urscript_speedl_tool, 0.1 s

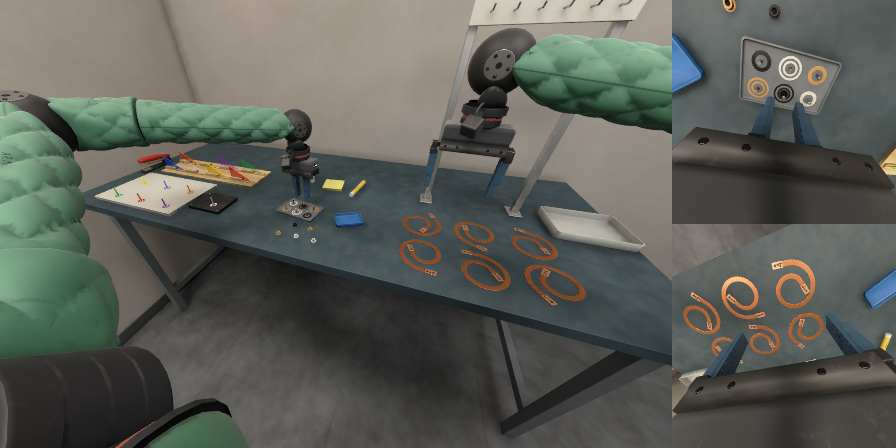R 259 219 432, 0 100 0, -92 0 40, 110. L -112 363 656, 0 100 -1, -89 0 47, 26. Camera 418, 0 60 80, 100 0 0

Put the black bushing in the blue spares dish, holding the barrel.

speedl(in_tool([0.000, -0.004, 0.000, 0.00, 0.00, 0.00]), a=5) # right
rq_move(0) # right
speedl(in_tool([0.000, -0.003, -0.001, 0.00, 0.00, 0.00]), a=5) # left
rq_move(194) # left
